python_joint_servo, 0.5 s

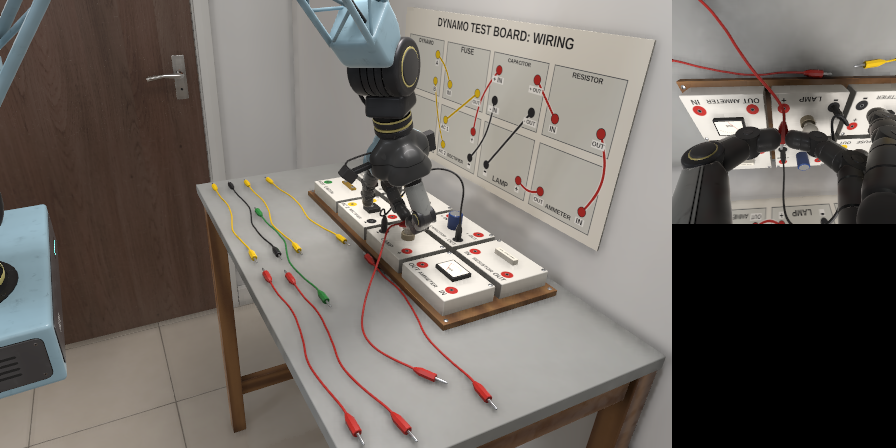R joints 35 32 42 113 142 -31 127, 722 -12 104, 26 3 -96, 11 99 6, 4, tips 0 -16 158, 30 107 170, 0 11 160, -30 105 171. Torso joints 479. Camera 241 -652 503, 42 79 -46, 89 -46 0
arm.servo_j([0.619, 0.559, 0.736, 1.978, 2.482, -0.549, 2.212])
arm.gripper.move(0.004)
arm.move_thumb(0.000, -0.016, 0.158)
arm.move_index(0.030, 0.107, 0.170)
arm.move_middle(0.000, 0.011, 0.160)
arm.move_ring(-0.030, 0.105, 0.171)
torso.move(0.479)

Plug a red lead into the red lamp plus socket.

arm.servo_j([0.752, 0.576, 0.965, 1.824, 2.614, -0.928, 2.027])
arm.gripper.move(0.000)
arm.move_thumb(0.000, -0.006, 0.153)
arm.move_index(0.030, 0.100, 0.174)
arm.move_middle(0.000, -0.006, 0.150)
arm.move_ring(-0.030, 0.098, 0.175)
